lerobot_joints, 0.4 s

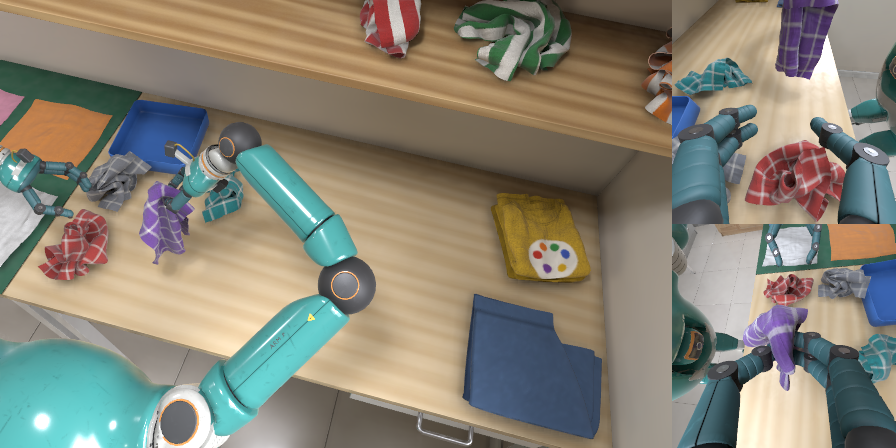R joints 139 71 -78 97 143 -72 56, 466 -30 1057, -16 65 -75, 99 9 -12, 1, tips 0 -9 143, 12 9 145, -12 10 145. L joints 88 106 -50 109 -26 64 -160, 462 222 960, 3 -82 -58, -100 -4 0, 59, tips 0 38 145, 12 -38 147, -12 -38 147. Torso joints 320. Base. Camera 11 -440 1842, 53 9 -84, 25 -97 6
{"right_j1.pos": 139.4, "right_j2.pos": 71.0, "right_j3.pos": -77.7, "right_j4.pos": 97.1, "right_j5.pos": 142.9, "right_j6.pos": -72.4, "right_j7.pos": 55.7, "right_grip.pos": 1, "right_thumb_x.pos": 0.0, "right_thumb_y.pos": -8.8, "right_thumb_z.pos": 143.0, "right_index_x.pos": 11.5, "right_index_y.pos": 9.2, "right_index_z.pos": 144.7, "right_middle_x.pos": -11.5, "right_middle_y.pos": 10.2, "right_middle_z.pos": 144.8, "left_j1.pos": 87.5, "left_j2.pos": 105.6, "left_j3.pos": -49.7, "left_j4.pos": 109.2, "left_j5.pos": -25.6, "left_j6.pos": 63.8, "left_j7.pos": -159.8, "left_grip.pos": 47, "left_thumb_x.pos": 0.0, "left_thumb_y.pos": 38.4, "left_thumb_z.pos": 145.3, "left_index_x.pos": 11.5, "left_index_y.pos": -37.8, "left_index_z.pos": 146.7, "left_middle_x.pos": -11.5, "left_middle_y.pos": -37.6, "left_middle_z.pos": 146.8, "t1.pos": 319.7, "forward.pos": 0.0, "left.pos": 0.0, "turn_left.pos": 0.0}

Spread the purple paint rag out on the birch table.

{"right_j1.pos": 139.0, "right_j2.pos": 74.6, "right_j3.pos": -74.7, "right_j4.pos": 93.7, "right_j5.pos": 150.3, "right_j6.pos": -72.5, "right_j7.pos": 55.0, "right_grip.pos": 0, "right_thumb_x.pos": 0.0, "right_thumb_y.pos": 14.1, "right_thumb_z.pos": 129.1, "right_index_x.pos": 11.5, "right_index_y.pos": -9.1, "right_index_z.pos": 135.9, "right_middle_x.pos": -11.5, "right_middle_y.pos": -8.6, "right_middle_z.pos": 135.9, "left_j1.pos": 87.7, "left_j2.pos": 105.6, "left_j3.pos": -49.6, "left_j4.pos": 109.2, "left_j5.pos": -25.6, "left_j6.pos": 63.9, "left_j7.pos": -159.7, "left_grip.pos": 47, "left_thumb_x.pos": 0.0, "left_thumb_y.pos": 38.3, "left_thumb_z.pos": 145.4, "left_index_x.pos": 11.5, "left_index_y.pos": -37.9, "left_index_z.pos": 146.9, "left_middle_x.pos": -11.5, "left_middle_y.pos": -37.3, "left_middle_z.pos": 146.8, "t1.pos": 318.8, "forward.pos": 0.0, "left.pos": -0.1, "turn_left.pos": 0.0}
